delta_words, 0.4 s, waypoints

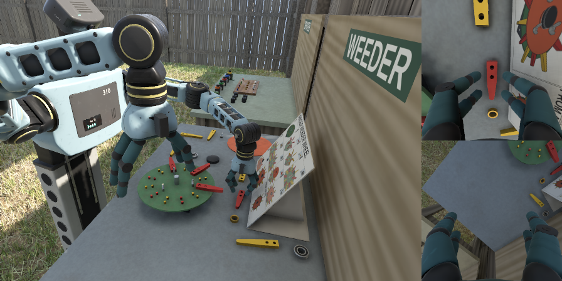R -94 260 374, 0 100 0, 81 0 59, 112, tips 19 -66 131, 19 66 131, -19 66 131, -19 -66 131. L 130 570 731, 0 100 0, 95 0 -30, 34, tips 19 25 131, 19 -25 131, -19 -25 131, -19 25 131. Base. Camera 619, 1 46 89, 100 -3 0

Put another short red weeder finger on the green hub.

R right 0 tipaway 0r500500500 L down 16 tipaway 0 close 5t500496500i500505500m500505500r500495500 B500500500
